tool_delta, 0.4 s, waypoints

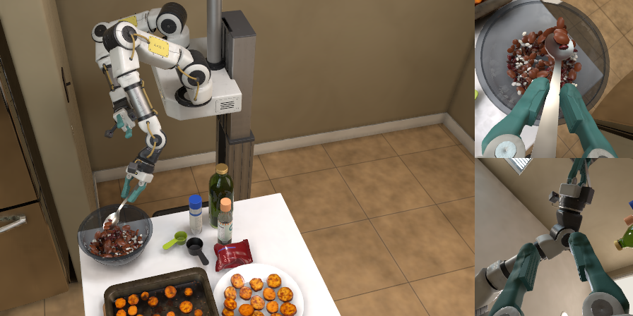R -346 1128 1378, 19 -23 -95, 50 86 -11, 30. L -292 1163 1099, -42 71 -57, -81 -1 58, 10. Camera 1346, 2 67 74, 100 -3 0

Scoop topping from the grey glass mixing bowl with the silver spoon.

R499500500500500500500 L512495483499465503490
